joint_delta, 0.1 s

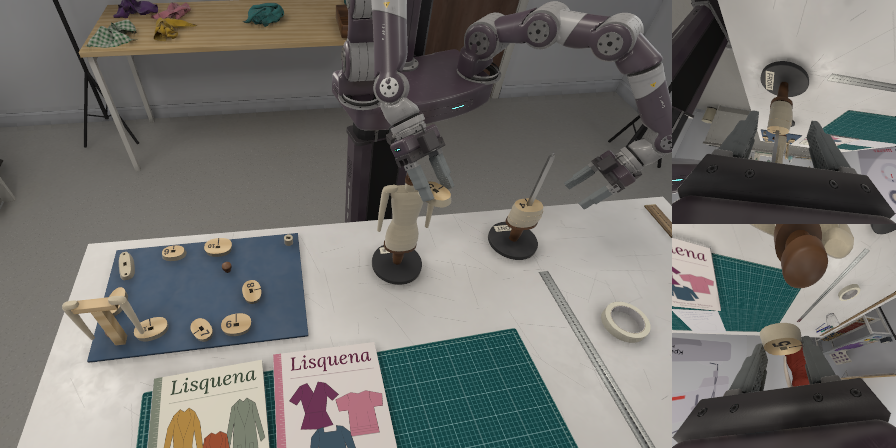R joints 13 4 21 122 -68 -23 44, 492 -209 371, 69 20 -70, -29 96 0, 50. L joints 27 63 8 69 -148 -73 30, 474 272 184, -16 -65 -74, 97 -24 1, 69. Torso joints 874. Base. Camera 1032 -646 975, -63 25 -73, 36 93 1

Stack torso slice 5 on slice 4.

R415515451514415484563496 B500500500
